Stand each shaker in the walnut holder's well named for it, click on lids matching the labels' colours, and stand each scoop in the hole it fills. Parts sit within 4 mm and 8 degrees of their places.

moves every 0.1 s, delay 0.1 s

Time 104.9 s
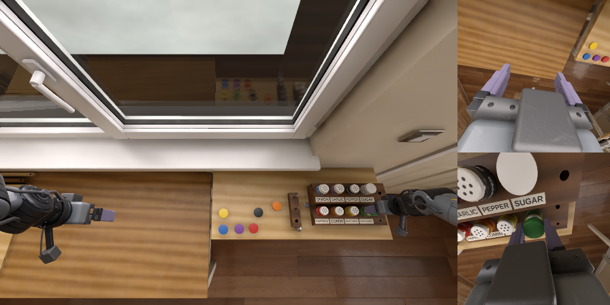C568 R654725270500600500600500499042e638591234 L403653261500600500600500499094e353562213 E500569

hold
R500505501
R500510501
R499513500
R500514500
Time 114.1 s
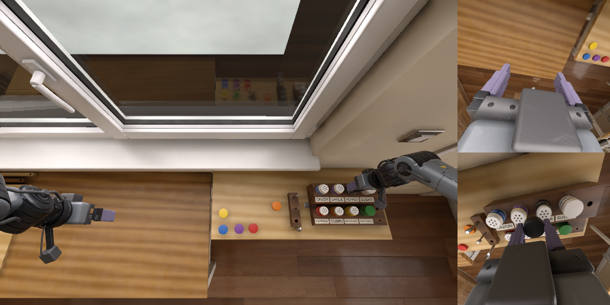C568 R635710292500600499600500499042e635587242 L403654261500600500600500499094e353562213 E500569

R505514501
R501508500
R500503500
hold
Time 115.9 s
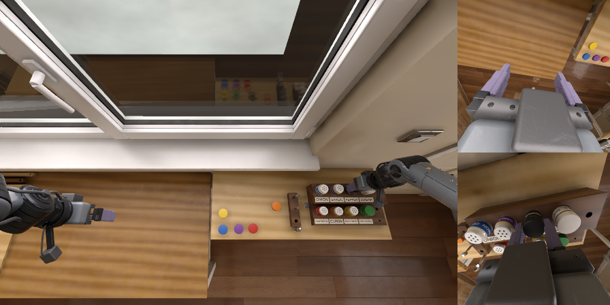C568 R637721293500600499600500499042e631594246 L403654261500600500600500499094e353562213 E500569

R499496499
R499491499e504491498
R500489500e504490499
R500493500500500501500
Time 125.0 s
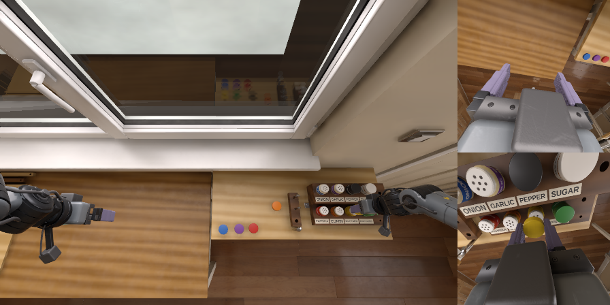C568 R637721271500600500600500500042e639587232 L403653261500600500600500499094e353562213 E500569

R501507500
R500503500
hold
hold
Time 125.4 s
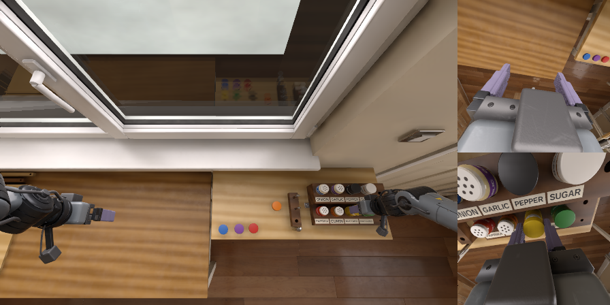C568 R637725271500600500600500500042e638590234 L403653261500600500600500499094e353562213 E500569

R500500500
R500501500
R500505500
R500509500
R499513500
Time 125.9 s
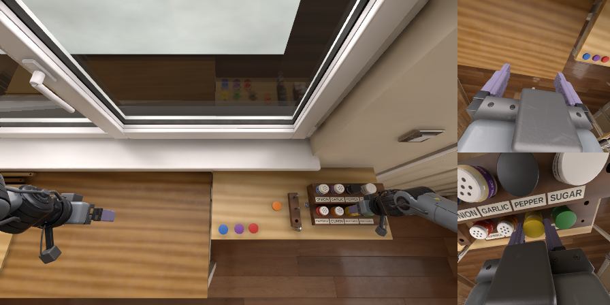C568 R637727271500600500600500500042e637591235 L403653261500600500600500499094e353562213 E500569

R500514499
R500513499
R500509499
R499510499
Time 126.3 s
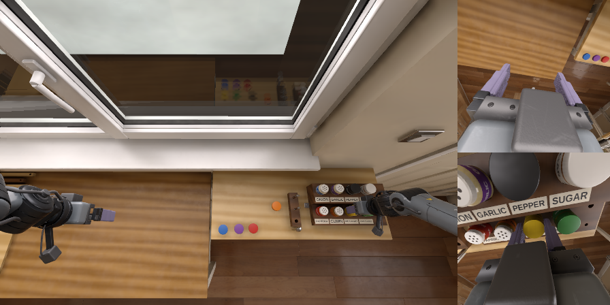C568 R637730271500600500600500500042e636594236 L403654261500600500600500499094e353562213 E500569

hold
hold
R499502499
R499496499
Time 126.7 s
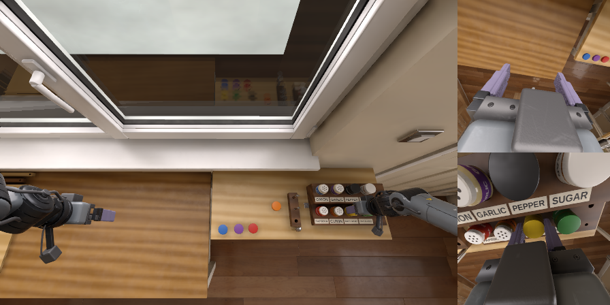C568 R637730271500600500600500499042e636593236 L403654261500600500600500499094e353562213 E500569

R500491499
R501489500
R500493500
hold
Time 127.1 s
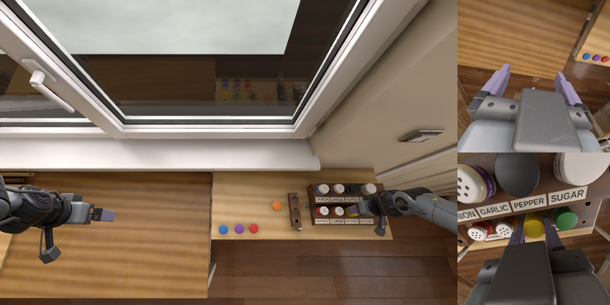C568 R637727271500600500600500500042e637591234 L403653261500600500600500499094e353562213 E500569

R500499500
hold
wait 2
R500504500e497501506
R500508500
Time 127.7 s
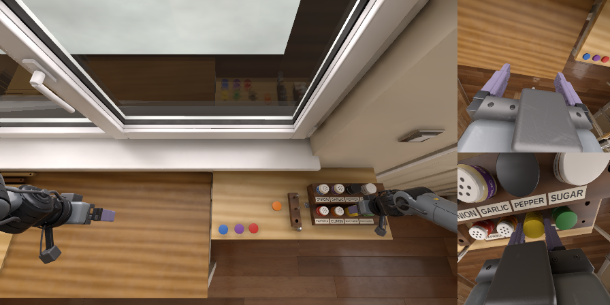C568 R637728271500600500600500500042e637591235 L403654261500600500600500499094e353562213 E500569

R500508500
R500507499500500500510
hold
hold
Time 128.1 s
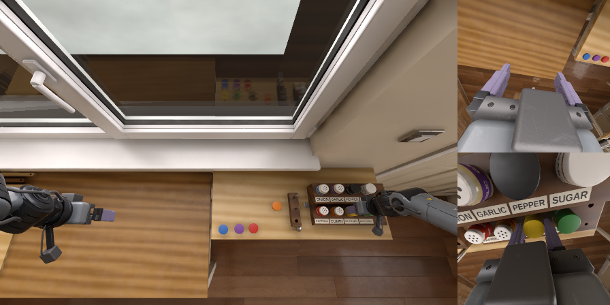C568 R637730271500600500600500500042e636593237 L403654261500600500600500499094e353562213 E500569

hold
hold
hold
hold
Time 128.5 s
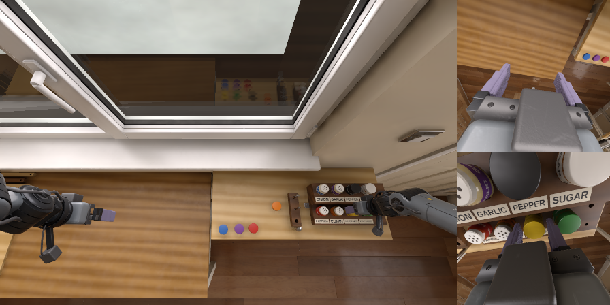C568 R637731271500600500600500500052e636593237 L403654261500600500600500499094e353562213 E500569

hold
R490486501500500500505
R478473502
R461477504
R445489505
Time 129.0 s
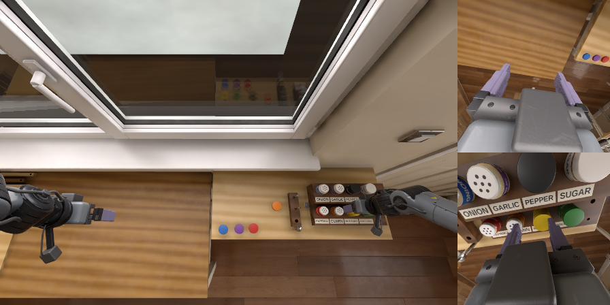C568 R628722272500600500600500500057e638588234 L403654261500600500600500499094e353562213 E500569

R436495505
R438496505e490507519
R439496505e486509525
R438496506e483512526
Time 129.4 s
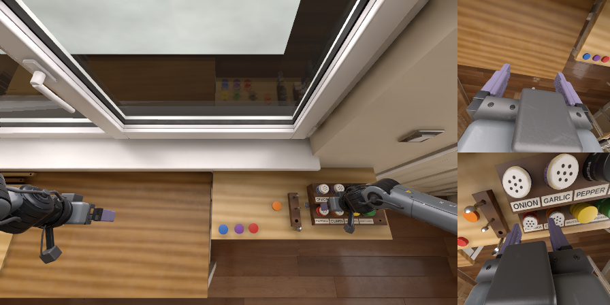C568 R600720274500600500600500500057e634591242 L403654261500600500600500499094e353562213 E500569

R437497505e479515527
R438498505e475517528
R438501505e470520529
R441506505e465522529
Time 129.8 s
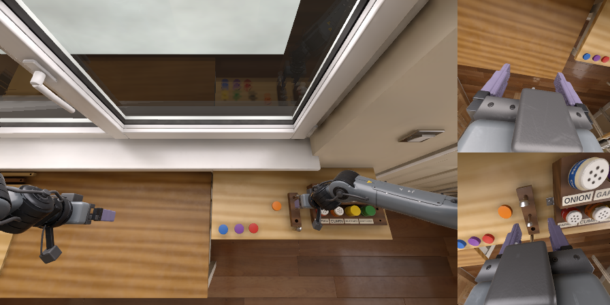C568 R572720277500600500600500500057e623599254 L403654261500600500600500499094e353562213 E500569

R452520504
R466532503
R482531500
R495522500
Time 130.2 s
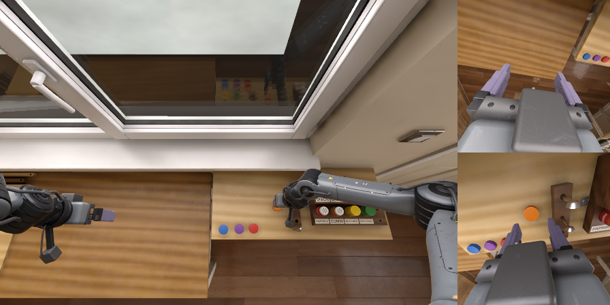C568 R556731278500600500600500500057e609610261 L402654261500600500600500499094e353562213 E500569

R501513500
R501507500
R500503500
hold
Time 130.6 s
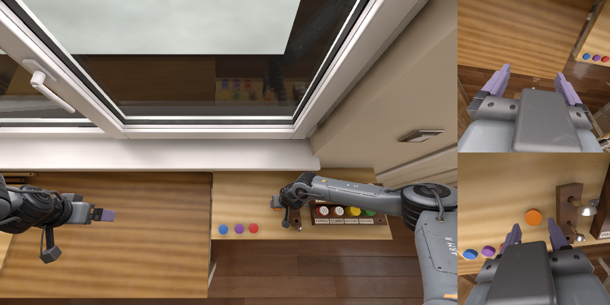C568 R557735278500600500600500500057e608612261 L403654261500600500600500499094e353562213 E500569

R500500500
hold
R500502500
R500514499e492506502
R499526499
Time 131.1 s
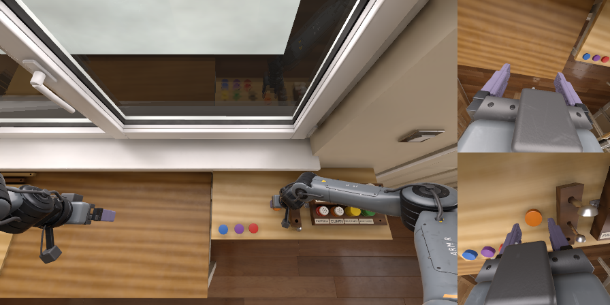C568 R557737278500600500600500500057e606613261 L403654261500600500600500499094e353562213 E500569

R498527499
R500522499
R501512500
hold
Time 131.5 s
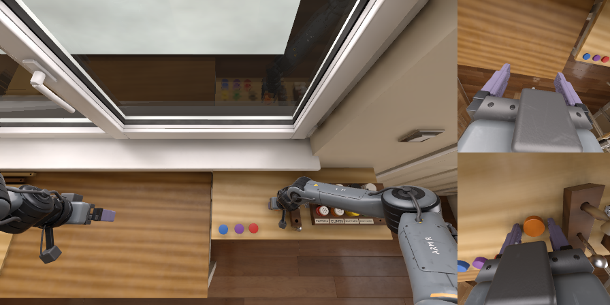C568 R556747277500600500600500500057e601619260 L403654261500600500600500499094e353562213 E500569

hold
R500500500500500500472
R500500500
hold
hold
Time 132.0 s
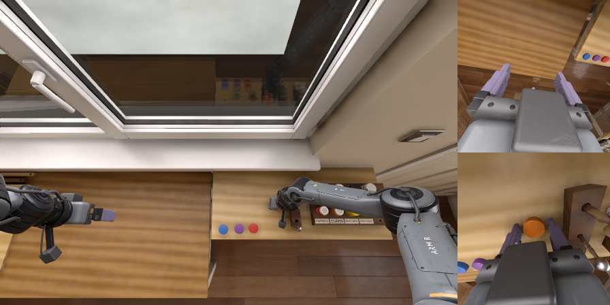C568 R556747277500600500600500500048e601619260 L403654261500600500600500499094e353562213 E500569

hold
hold
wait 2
R500483500
R501464500e519479504
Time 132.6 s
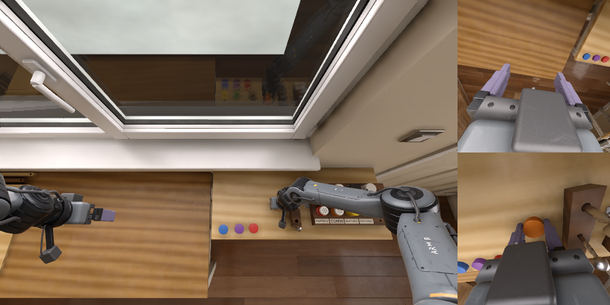C568 R556746277500600500600500500042e603617260 L403654261500600500600500499094e353562213 E500569

R505452501e524471504
R509449500e528469500
R525457498
R543469496
